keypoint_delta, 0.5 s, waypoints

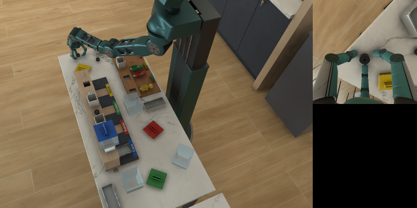R -454 1331 1265, 1 100 0, 62 -1 -78, 44, tips 0 -30 152, 26 15 152, -26 15 153. Base. Camera 1347, 5 83 55, 100 -6 0

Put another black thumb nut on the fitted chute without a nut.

R500501500510499487490499512t500509500i493496500m508495500 B500500500
